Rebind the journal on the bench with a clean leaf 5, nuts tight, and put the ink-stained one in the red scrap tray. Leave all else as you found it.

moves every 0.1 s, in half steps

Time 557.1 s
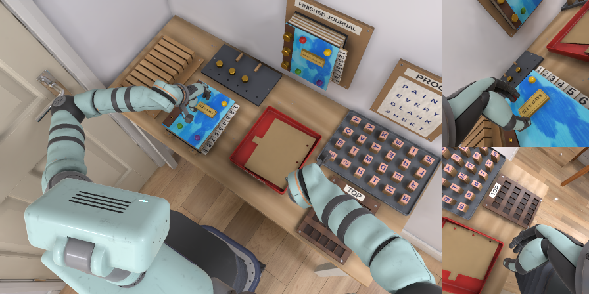C568 R517717307462571560539571441020t513523604i520556605m505556605e550633237 L453737381499600500440500420042t513488604i520433605m505433605e364701361

L494496505t500498500i500503500m500503500
L470496530t500492500i500508500m500508500
L445498554t500489500i500512500m500512500
L449510549t500489500i500512500m500512500
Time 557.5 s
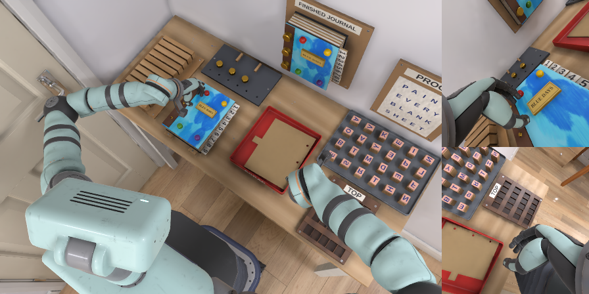C568 R517717307462571560539571441020t513523604i520556605m505556605e550633237 L447737388499600500440500420029t513482605i520440605m505440606e358699359

L466524533t500494500i500505500m500503500
L484524516t501489498i499505499m500506498
Lt500501500i500502500m500503500
L501486496t500497500i500503500m500504500
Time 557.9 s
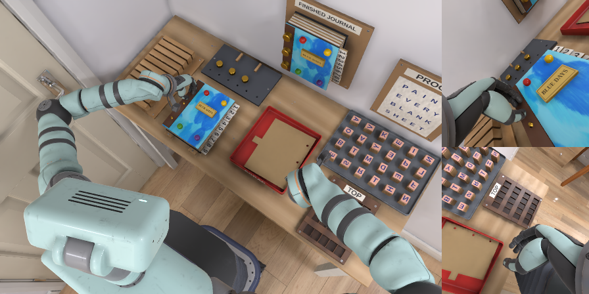C568 R517717307462571560539571441020t513523604i520556605m505556605e550633237 L442742393500600500440500420011t513472604i520448605m505448605e355700357

L499470496t501489496i499506498m500505498
L499474497t503472487i498514494m499513493
Lt504469483i498516493m499515492
L501494498t499507503i501496502m500497502
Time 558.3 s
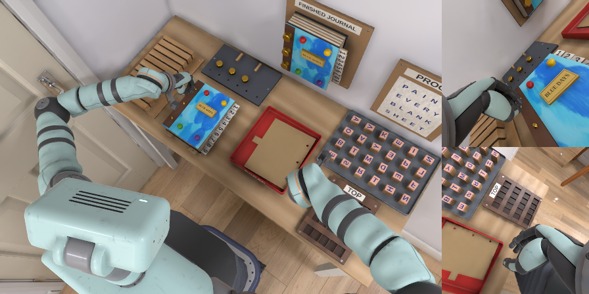C568 R517717307462571560539571441020t513523604i520556605m505556605e550633237 L442738392499600500440500420000t514458598i520454603m505457601e355698358

Li500496502
Lt498515506i499495502m501492504
Lt499509503
L502494501501508498500t500510501i500494500m500493501
